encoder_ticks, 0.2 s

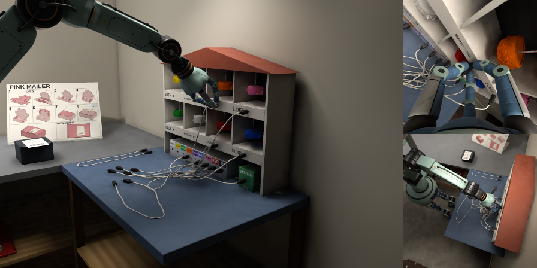R joints 6 24 78 14 23 44, 715 -53 269, 72 1 -70, 36 -86 36, 11, tips 0 -12 147, 13 8 146, -12 7 146. Torso joints 208. Base. Camera -17 -975 454, 58 78 -24, 80 -59 1
2114,2322,2936,2203,2306,2546,11,0,-12,147,13,8,146,-12,7,146,208,0,0,2048

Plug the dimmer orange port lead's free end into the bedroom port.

2091,2331,2925,2044,2294,2745,0,0,2,141,14,8,146,1,-5,137,208,0,0,2048
